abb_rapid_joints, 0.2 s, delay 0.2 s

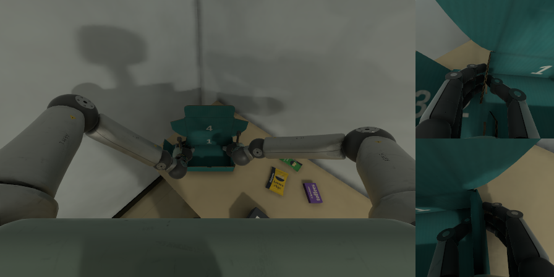R joints 61 36 -109 100 -21 -58 -144, 546 -134 30, 61 0 -79, -4 -100 -3, 5, tips 0 -18 144, 23 4 146, 0 5 146, -23 7 145. L joints 77 20 -143 102 2 -70 -132, 542 116 46, 79 -1 -61, 1 -100 2, 0, tips 0 8 144, 23 -4 146, 0 -6 146, -23 -9 147. Torso joints 820. Base. Head 0 57. Camera 124 -1 773, 54 0 -84, 0 -100 0
T_ROB_R: MoveAbsJ [60.8,35.8,-109.3,100.1,-20.7,-57.9,-143.6], vmax, fine, tool0;
T_ROB_R: g_MoveTo 5.0;
T_ROB_R: Set_thumb [0.0,-17.7,144.4];
T_ROB_R: Set_index [23.0,3.9,146.3];
T_ROB_R: Set_middle [0.0,5.0,146.3];
T_ROB_R: Set_ring [-23.0,7.3,145.3];
T_ROB_L: MoveAbsJ [76.5,20.2,-143.0,101.9,2.1,-70.5,-132.2], vmax, fine, tool0;
T_ROB_L: g_MoveTo 0.0;
T_ROB_L: Set_thumb [0.0,8.3,144.3];
T_ROB_L: Set_index [23.0,-4.4,145.8];
T_ROB_L: Set_middle [0.0,-6.5,146.4];
T_ROB_L: Set_ring [-23.0,-8.7,146.5];
Set_torso [820.2];
Set_base [0.0,0.0,0.0];
Set_head [0.0,57.0];

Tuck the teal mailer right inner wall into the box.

T_ROB_R: MoveAbsJ [58.9,33.1,-105.7,98.4,-28.1,-62.6,-141.5], vmax, fine, tool0;
T_ROB_R: g_MoveTo 0.0;
T_ROB_R: Set_thumb [0.0,-9.4,141.4];
T_ROB_R: Set_index [23.0,0.0,144.7];
T_ROB_R: Set_middle [0.0,-0.4,143.7];
T_ROB_R: Set_ring [-23.0,5.3,144.3];
T_ROB_L: MoveAbsJ [76.7,17.5,-146.7,100.5,5.5,-72.1,-131.1], vmax, fine, tool0;
T_ROB_L: Set_thumb [0.0,-13.7,132.2];
T_ROB_L: Set_index [23.0,6.6,140.3];
T_ROB_L: Set_middle [0.0,5.5,140.2];
T_ROB_L: Set_ring [-23.0,3.6,141.3];
Set_base [0.1,0.0,0.0];
